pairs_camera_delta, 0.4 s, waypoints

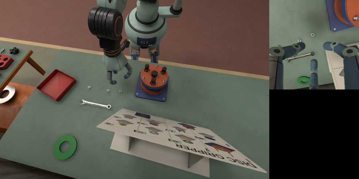R -73 -59 566, 2 48 88, 51 75 -42, 46, tips 0 -31 146, 27 16 146, -27 15 146. Base. Camera 614, -2 -48 -88

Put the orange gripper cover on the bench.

position x=+94 y=-30 z=-15 rotation rx=+0.9 ry=+14.1 rz=+25.7 grip=+1 thumb thumb_x=+0 thumb_y=+0 thumb_z=+0 index index_x=+0 index_y=+0 index_z=+0 middle middle_x=+0 middle_y=+0 middle_z=+0
